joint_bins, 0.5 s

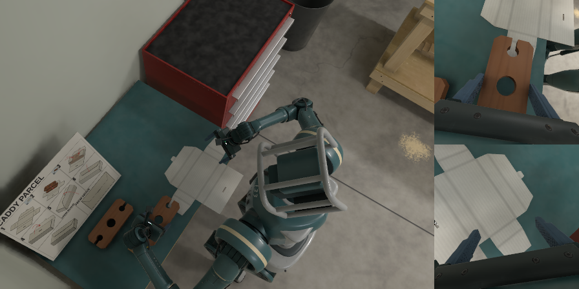R joints 39 45 -60 131 -137 76 -7, 386 -88 83, 36 36 -86, 93 -24 29, 106. L joints -3 49 3 112 -98 88 -64, 364 287 60, 8 -56 -82, -99 -14 0, 84. Torso joints 402. Base. Camera 72 446 1491, 21 -36 -91, -76 -64 8

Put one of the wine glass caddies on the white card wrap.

143 179 134 137 166 107 38 246 166 95 67 150 84 124 183 162 129 128 128 128
